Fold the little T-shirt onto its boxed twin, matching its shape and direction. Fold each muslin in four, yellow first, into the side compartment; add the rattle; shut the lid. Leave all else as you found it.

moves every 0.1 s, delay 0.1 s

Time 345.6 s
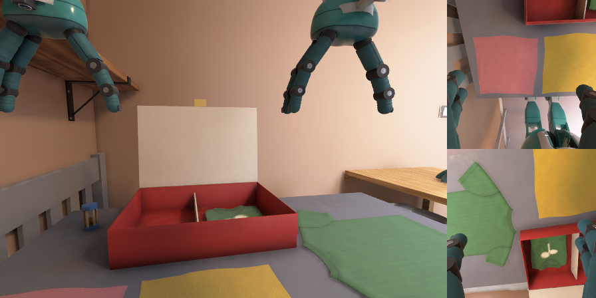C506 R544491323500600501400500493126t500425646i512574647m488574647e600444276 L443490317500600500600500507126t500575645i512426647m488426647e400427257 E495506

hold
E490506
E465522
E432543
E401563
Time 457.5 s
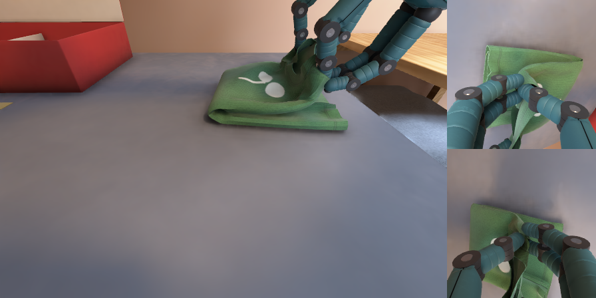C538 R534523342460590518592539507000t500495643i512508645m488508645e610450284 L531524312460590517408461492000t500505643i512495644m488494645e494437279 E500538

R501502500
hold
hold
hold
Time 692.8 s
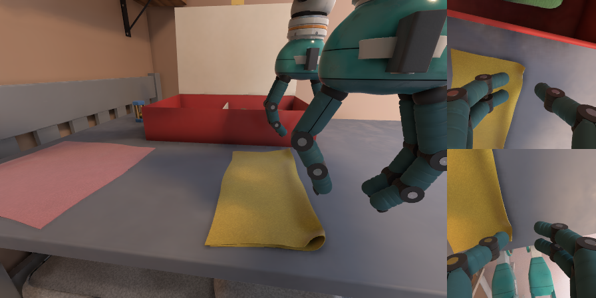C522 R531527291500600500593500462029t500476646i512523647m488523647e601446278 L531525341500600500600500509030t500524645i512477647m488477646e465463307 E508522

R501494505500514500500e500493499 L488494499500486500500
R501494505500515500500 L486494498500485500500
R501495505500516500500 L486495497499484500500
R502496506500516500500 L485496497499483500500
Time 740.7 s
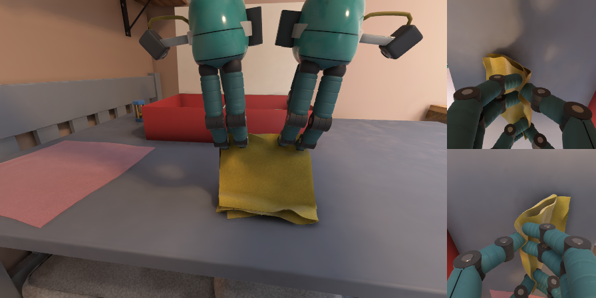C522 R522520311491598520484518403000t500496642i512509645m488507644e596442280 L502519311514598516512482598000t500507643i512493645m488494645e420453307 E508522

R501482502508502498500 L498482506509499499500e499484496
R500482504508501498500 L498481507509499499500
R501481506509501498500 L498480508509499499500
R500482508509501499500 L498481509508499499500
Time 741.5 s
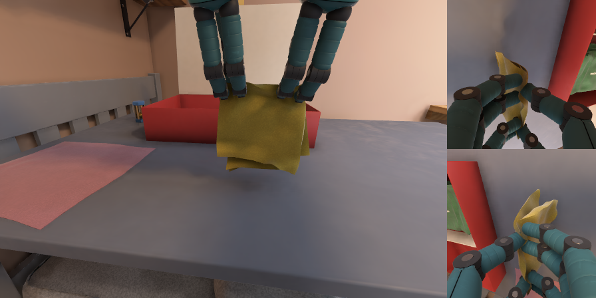C522 R522505317496590543482542411000t500496642i512509645m488506644e594433277 L501504318517590540509458590000t500507643i512493645m488493645e418445304 E508522

R500484511508501499500 L498483513507499499500
R501485511507501499500 L499485513507499499500
R500486511506501499500 L499486512507499500500
R500487512506501499500 L499486512506499500500
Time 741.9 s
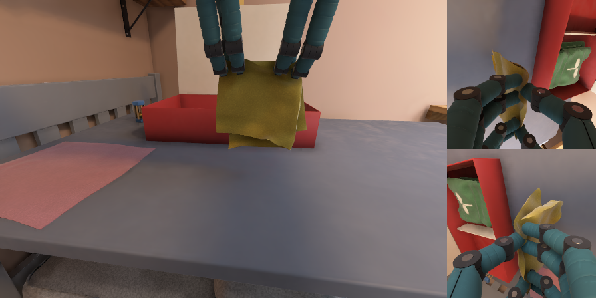C522 R521498322498584554481552417000t500496642i512509645m488506644e594431276 L501496324518585550506448585000t500507643i512493645m488493645e417442304 E508522

R500487512506501499500e495492498 L498487513505499499500
R500489512505501499500 L498488513505499499500
R500490511505501499500 L499489511505499500500
R501491510504501499500 L499490510505499500500
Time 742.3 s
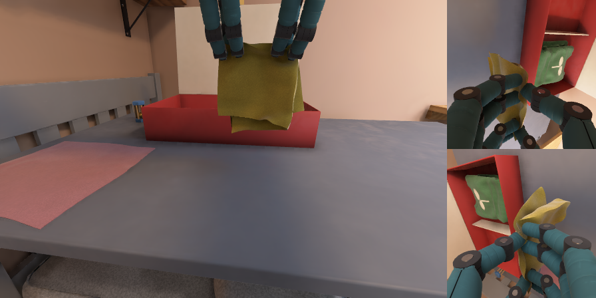C522 R521493327499581559481558421000t500496642i512509645m488506644e592428276 L501492329518581556505443582000t500507643i512493645m488493645e417441303 E508522

R501492509504501499500 L499492509504500499500e498495497
R501495506 L499495506
L498496503
hold
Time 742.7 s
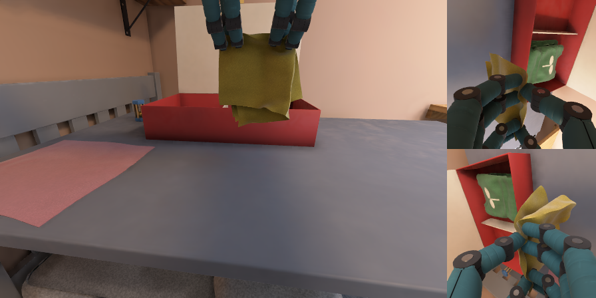C522 R522489329500578562482561423000t500496642i512509645m488506644e592427275 L502488330518579558505440580000t500507643i512493645m488493645e417438300 E508522

hold
R499500499 L499500499500500500500
hold
L499499499500500500500
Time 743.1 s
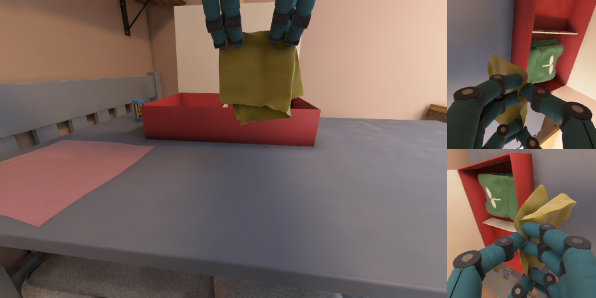C522 R521488329500578563482562423000t500496642i512509645m488506644e592426275 L502488330518579558505440580000t500507643i512493645m488494645e417438300 E508522

Lt500483491
hold
L500500500500500500500
Le499506502
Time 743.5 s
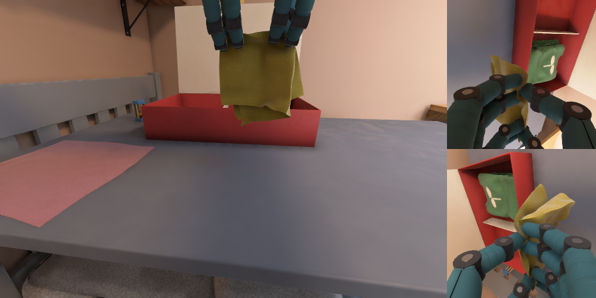C522 R521489330500578563481562423000t500496642i512509645m488506644e591427276 L501490331518580558505441580000t500506643i512493645m488494645e416439303 E508522

Lm500514494e499509503
L499502500i500514493e499512504
Le498504501
Lt500483491m500514493
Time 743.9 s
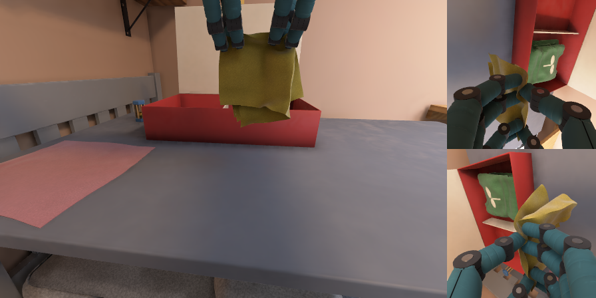C522 R521490330500578562481561423000t500496642i512509645m488506644e591428276 L501490331519580558506441580000t500506643i512493645m488494645e416443304 E508522

hold
hold
L500501500
Li500515493
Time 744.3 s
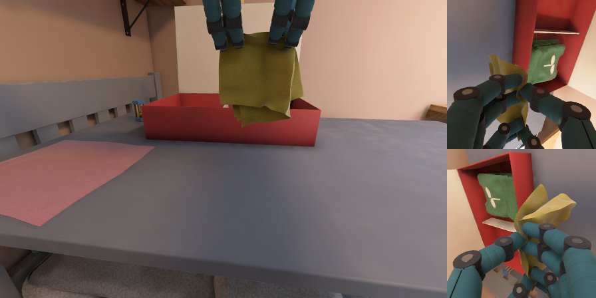C522 R521489329500578563482562423000t500496642i512509645m488506644e592427275 L502489329518580558505441580000t500506643i512493645m488494645e417441302 E508522

R501499500 L500500500
hold
hold
hold
hold
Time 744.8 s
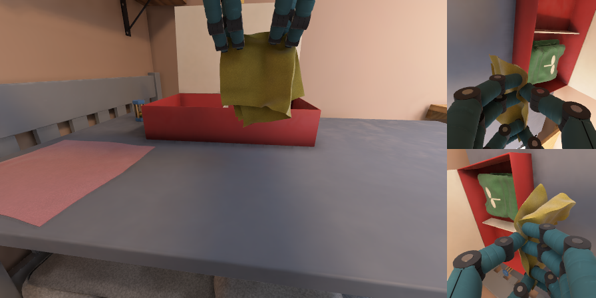C522 R522489329500578563482562423000t500496642i512509645m488506644e592427275 L502489329518580558505441580000t500506643i512493645m488494645e417441302 E508522

hold
hold
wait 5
Le499503501
Re500500500 Le500515504
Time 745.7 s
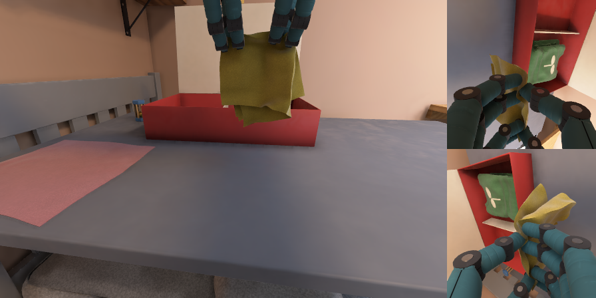C522 R522488329500578563482562423000t500496642i512509645m488506644e592426275 L502489329518580558505441580000t500506643i512493645m488494645e417442302 E508522

Le501526507
Le502532508
Le504535508
Le506536507
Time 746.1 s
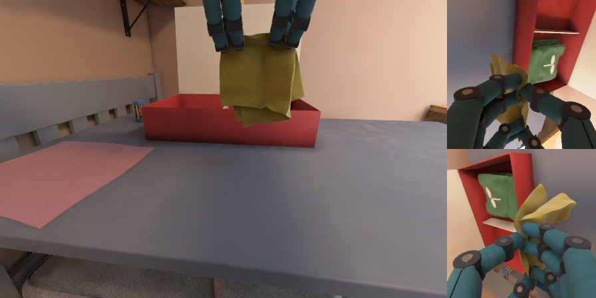C522 R521490330500578562481561423000t500496642i512509645m488506644e591428276 L501491331518580557506441580000t500506643i512493645m488494645e418456307 E508522

Le508533505
Le510533504
Le510531503
L500500500500500500500
